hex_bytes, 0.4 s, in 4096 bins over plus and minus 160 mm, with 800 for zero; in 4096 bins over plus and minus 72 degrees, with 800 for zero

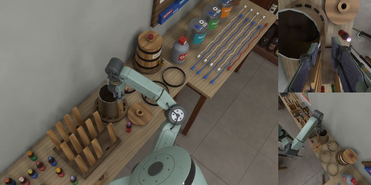R -39 1277 713, 6 100 -6, 77 -8 -64, 27. Base. Camera 1496, 5 86 50, 100 -6 0

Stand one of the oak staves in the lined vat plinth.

42B9AD8427C4804800C70800800800
